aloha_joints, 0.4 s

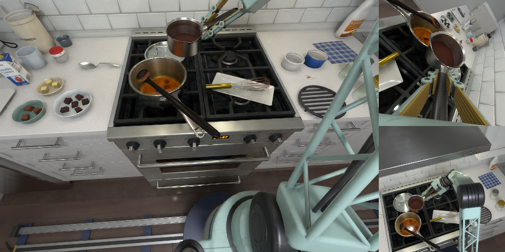R joints 11 21 114 53 60 7, 700 106 184, 12 68 -72, 75 41 52, 23. Torso joints 20. Camera 50 206 523, 53 -3 -85, -6 -100 0
[0.196, 0.364, 1.987, 0.927, 1.046, 0.120, 0.13, 0.020]

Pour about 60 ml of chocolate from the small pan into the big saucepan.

[0.095, 0.353, 2.029, 1.093, 1.009, -0.054, 0.00, 0.020]
